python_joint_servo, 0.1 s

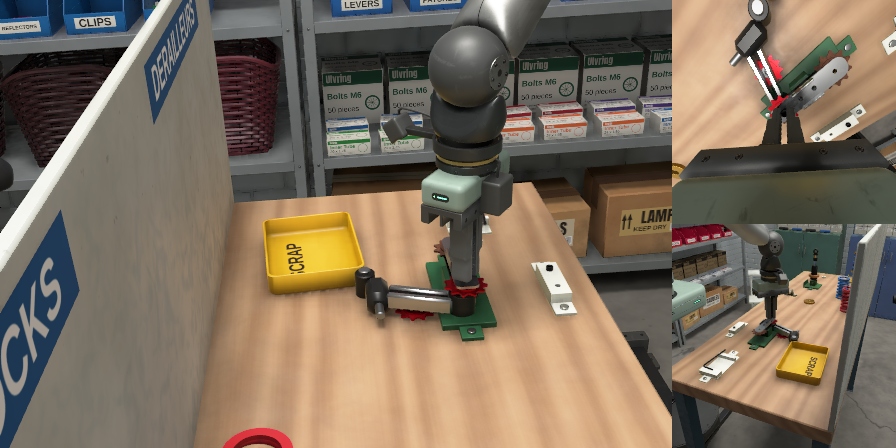R joints 39 45 58 110 -49 54 -99, 520 38 64, 0 0 -100, -60 -80 0, 7. Torso joints 495. Camera 662 825 529, 0 -89 -46, -100 4 -6
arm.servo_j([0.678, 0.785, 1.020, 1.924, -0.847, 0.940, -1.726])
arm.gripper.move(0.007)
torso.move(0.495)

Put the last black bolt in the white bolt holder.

arm.servo_j([0.730, 0.851, 1.115, 1.927, -0.935, 1.003, -2.127])
arm.gripper.move(0.000)
